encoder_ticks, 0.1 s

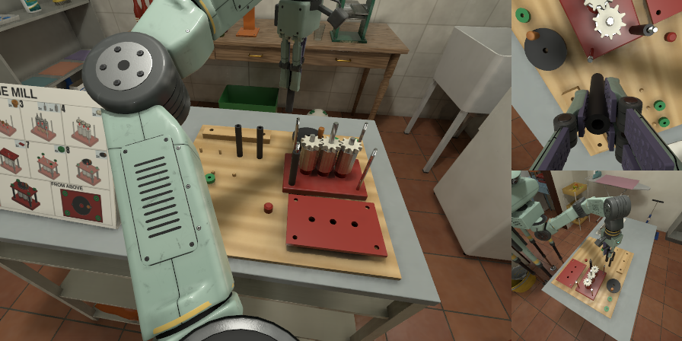R joints -20 118 75 69 68 113 75, 737 -182 261, 0 1 -100, -74 67 0, 15. Torso joints 581. Base. Head -10 45. Camera 236 -14 493, 70 -12 -70, -17 -99 0
1823,3392,2902,2830,2818,3331,2904,15,581,0,0,2048,1938,2557

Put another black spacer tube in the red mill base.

1844,3388,2906,2840,2815,3320,2876,9,581,0,0,2048,1938,2557
